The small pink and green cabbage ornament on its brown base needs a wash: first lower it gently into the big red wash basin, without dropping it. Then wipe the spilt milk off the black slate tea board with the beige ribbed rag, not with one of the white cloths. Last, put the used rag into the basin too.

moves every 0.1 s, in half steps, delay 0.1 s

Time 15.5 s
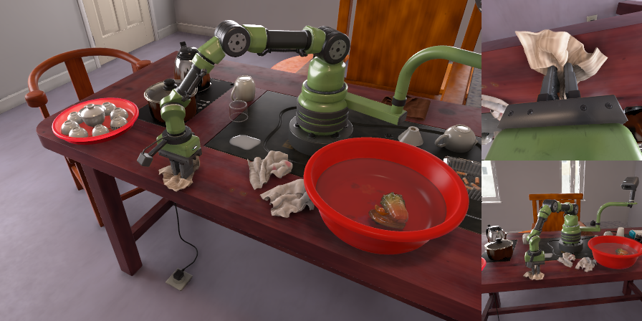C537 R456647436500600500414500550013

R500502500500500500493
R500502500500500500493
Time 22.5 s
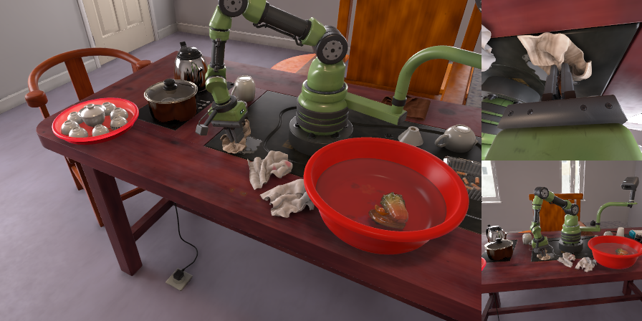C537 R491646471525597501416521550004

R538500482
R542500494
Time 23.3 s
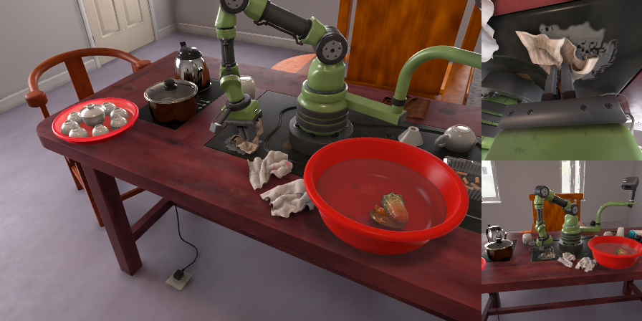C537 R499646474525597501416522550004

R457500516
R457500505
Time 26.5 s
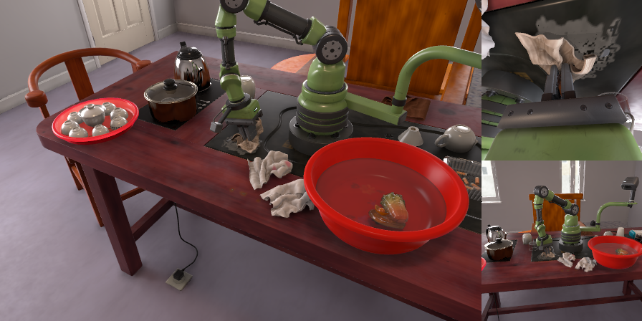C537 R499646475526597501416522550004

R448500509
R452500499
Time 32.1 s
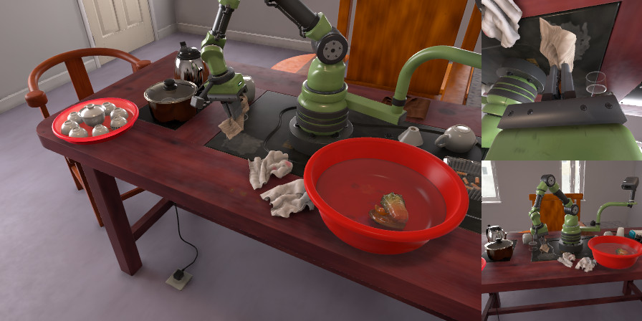C537 R490625471525597501416521550004

hold
hold
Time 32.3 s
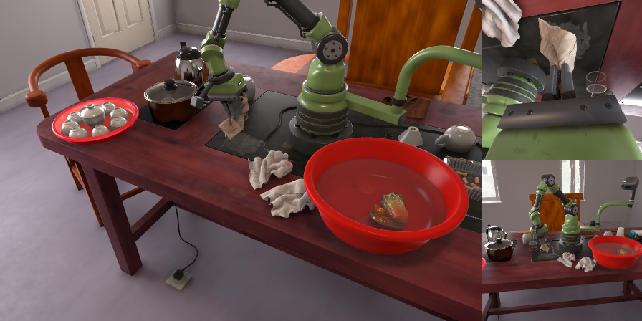C537 R490625471525597501416521550004

hold
R512482476498500501500
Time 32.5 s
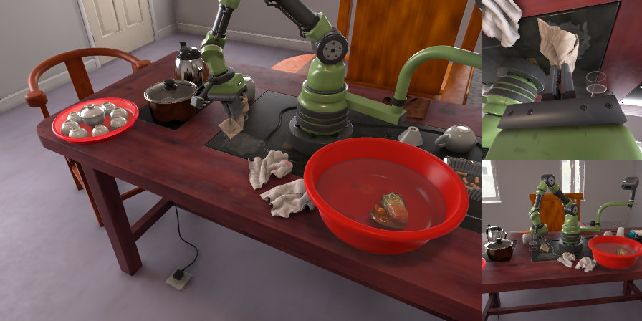C537 R490625471525597501416521550004

R526462450499500503500
R539442425499500507500
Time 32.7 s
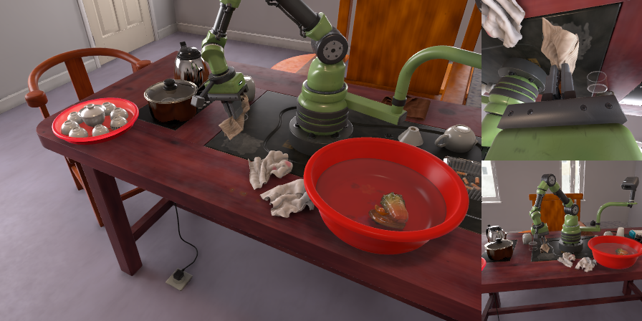C537 R491624469525597501416521550004

R546432412499500507500
R551428405498500508500
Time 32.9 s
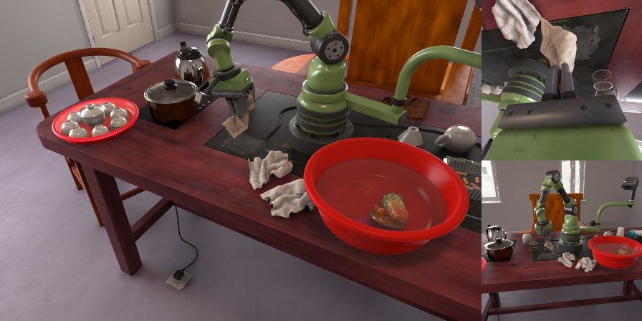C537 R496617460521598502415518550004

R555428403497502506500
R562434404498502508500
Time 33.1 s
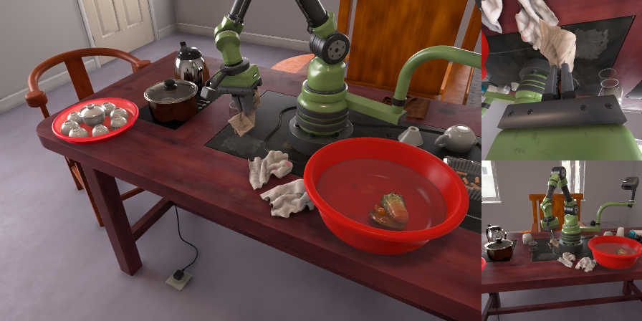C537 R499612454519598501415516550004

R570440406498502508500
R580452408498500508500
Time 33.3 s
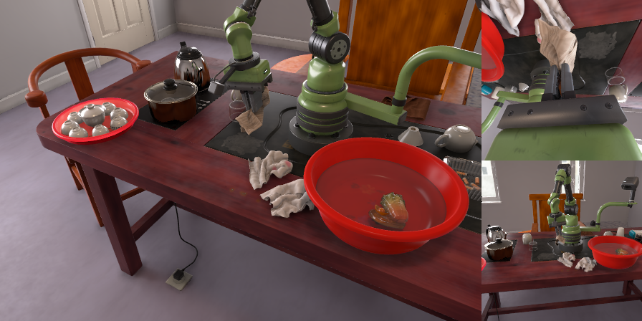C537 R506605443516599501415513551004

R589462412498500505500
R598474416498500505500
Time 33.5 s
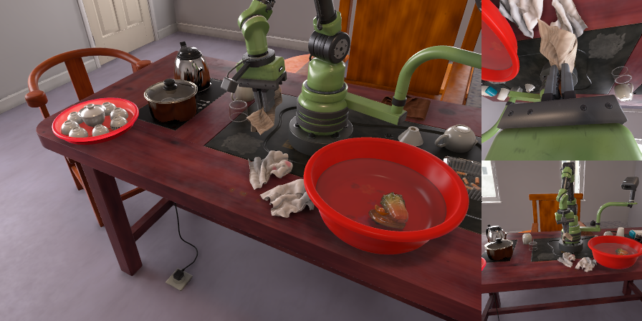C537 R511602437514599501414511550004

R603484420498502508500
R607492425498502508500
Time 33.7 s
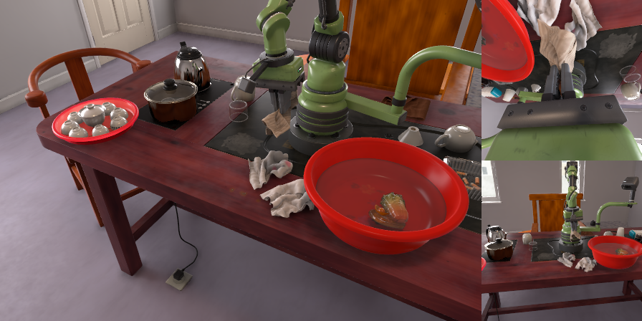C537 R520600430511599501414509550004

R610498426498502508500
R611500427499500507500
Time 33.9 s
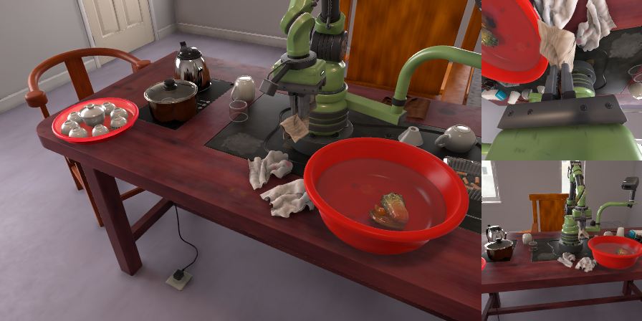C537 R529599424508600500414507551004

R611502427499500507500
R610508430499500507500
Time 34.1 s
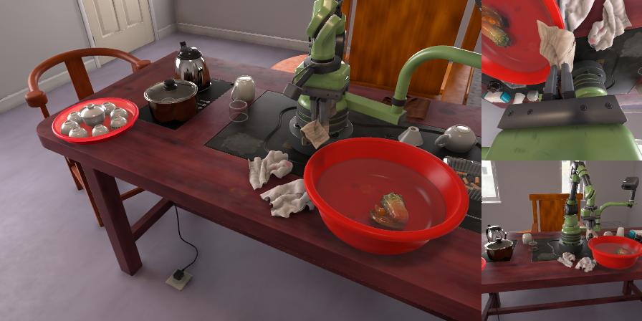C537 R541600416505600500414504551004

R605520433498502508500
R589544441
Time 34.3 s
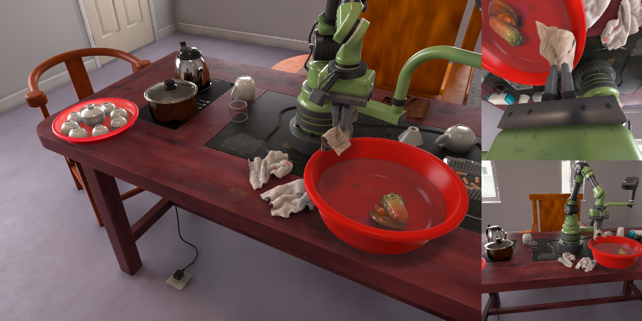C537 R548600411503600500414502551004

R569568454497500504500
R544586472
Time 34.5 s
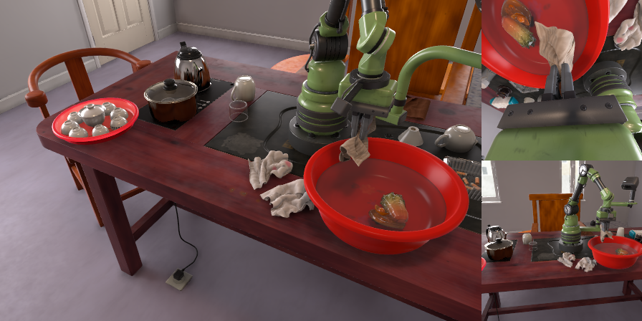C537 R556604406501600500414501551004

R524596485501500502500
R511598494
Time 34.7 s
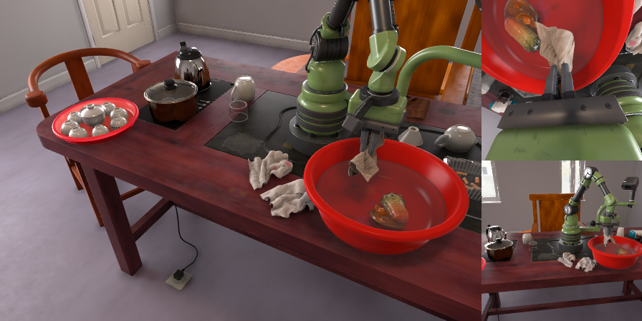C537 R559612404501600499414501551004

R504596498
R502582499
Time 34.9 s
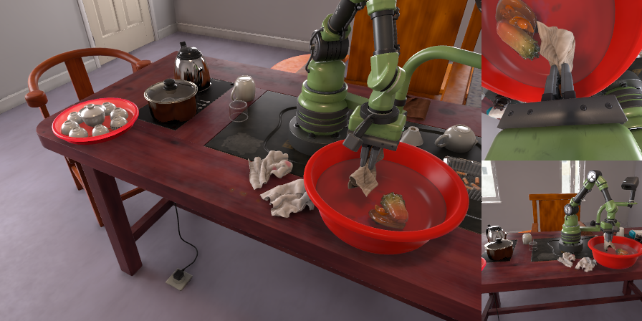C537 R560621403500600500414500551004

R500564500
R500538500
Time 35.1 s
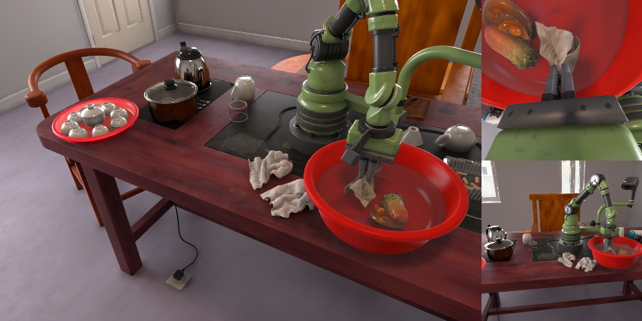C537 R560628403500600500414500551004

R498518501
hold
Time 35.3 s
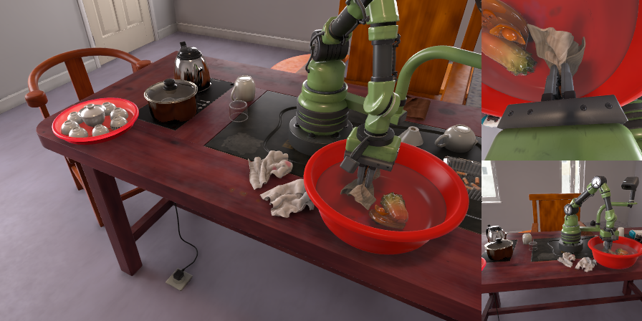C537 R560631403500600500414500551004

hold
R500500500
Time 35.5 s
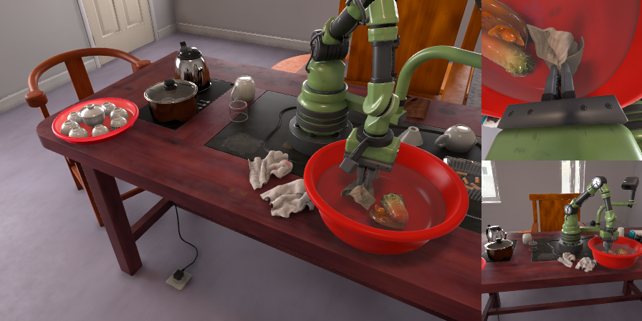C537 R560631403500600500414500551004

R500500500500500500540
R500500500500500500540
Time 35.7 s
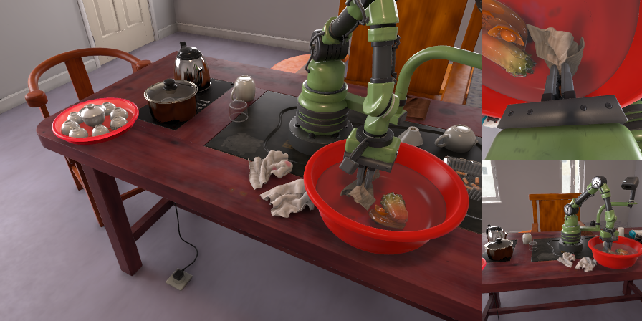C537 R560631403500600500414500551004

R500500500500500500540
R500500500500500500527
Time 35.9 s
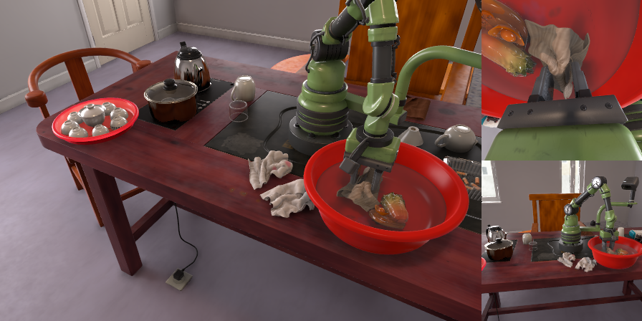C537 R560632403501600500414501551043

hold
hold
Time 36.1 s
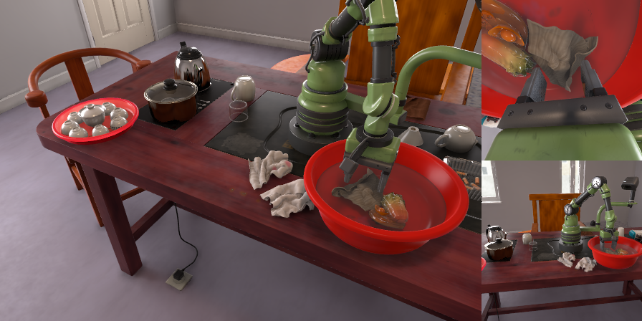C537 R560632403501600500414501551060

R500494500
R500470500
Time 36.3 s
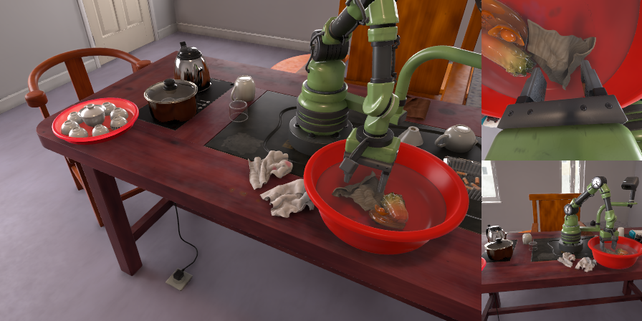C537 R560631403501600500414501551060

R500442500
R500412500
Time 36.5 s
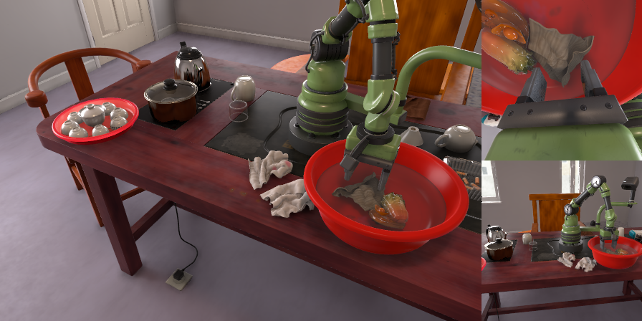C537 R560629403501600500414501551060

R500396500
R500396500
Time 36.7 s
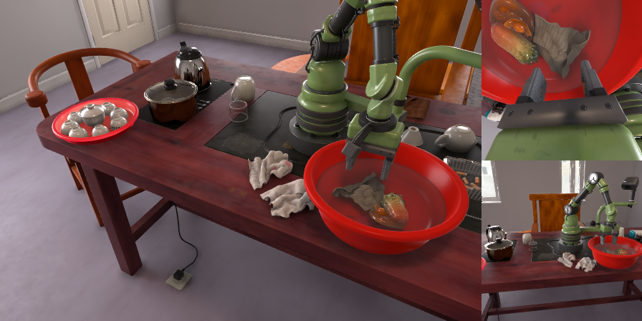C537 R560621403501600500414501551060

R500404500
R500422500
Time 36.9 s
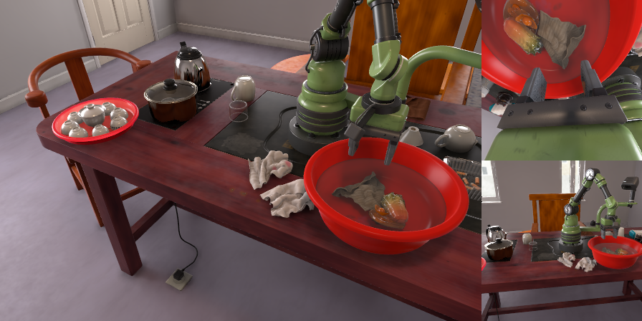C537 R560609403501600500414501551060

R500440500
R500466500
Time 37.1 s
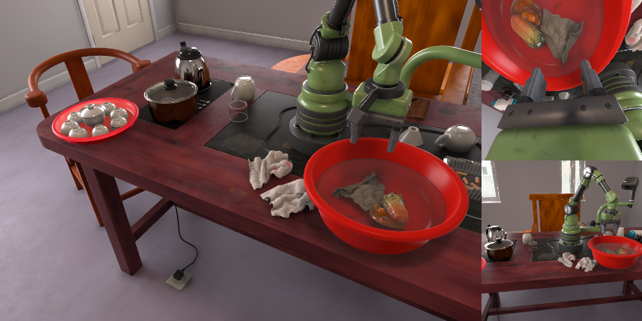C537 R560605403501600500414501551060

R500484500
hold
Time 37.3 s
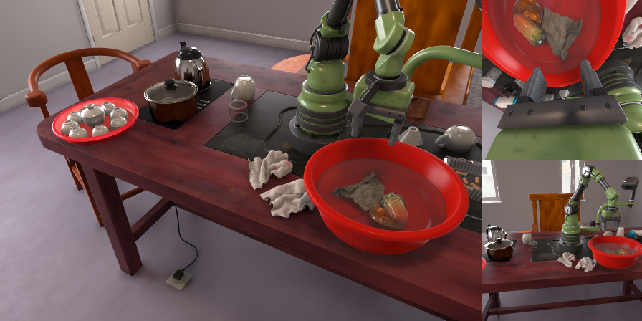C537 R560602403501600500414501551060

hold
hold
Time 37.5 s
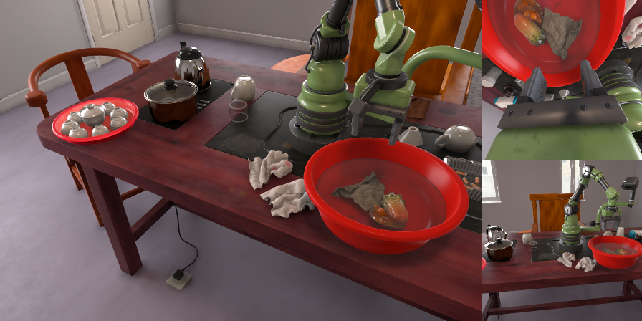C537 R560601403501600500414501551060

hold
hold
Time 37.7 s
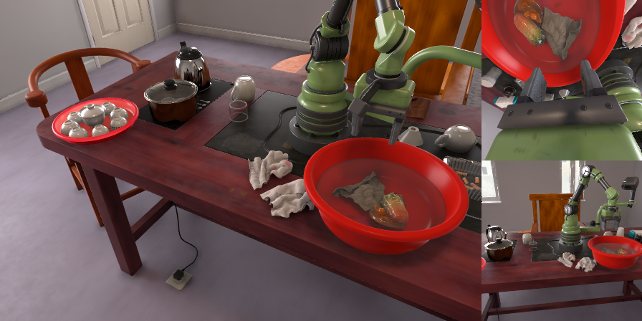C537 R560601403501600500414501551060

hold
hold
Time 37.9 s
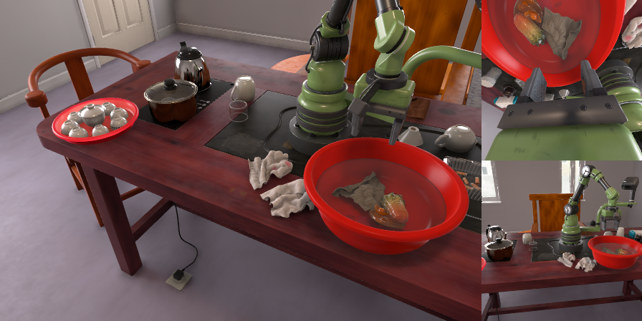C537 R560601403501600500414501551060

hold
hold
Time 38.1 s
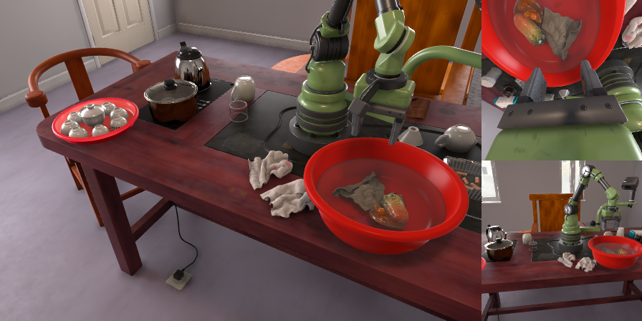C537 R560601403501600500414501551060

hold
hold
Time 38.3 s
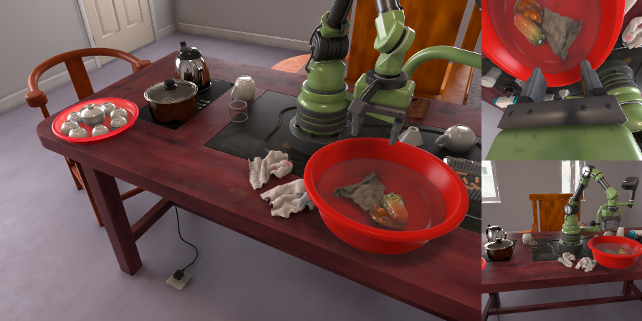C537 R560601403501600500414501551060

hold
hold
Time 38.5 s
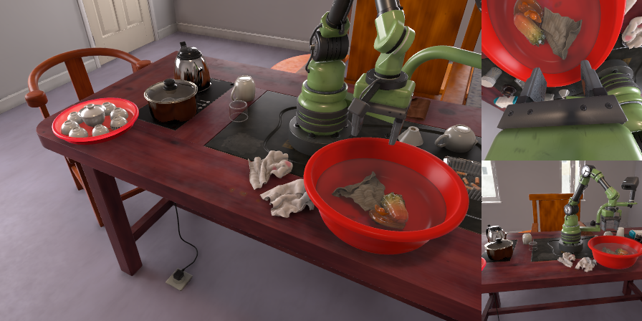C537 R560601403501600500414501551060

hold
hold
